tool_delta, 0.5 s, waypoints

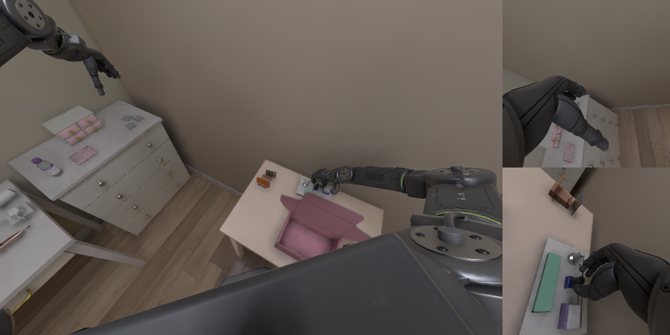R 328 716 417, 10 99 1, -64 6 77, 22, tips 13 22 104, 20 56 105, 5 56 105, -8 35 54, -18 33 49. L -429 260 503, 0 100 0, 4 0 -100, 81, tips 13 10 103, 18 -89 104, 3 -90 105, -11 -90 102, -24 -88 86. Base. Head -15 54. Camera 1559, 0 81 59, 100 0 0

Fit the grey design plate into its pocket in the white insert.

R524548453515520525501t500499500i500500500m500500500r500499501l500500501 L500500500 B500500500
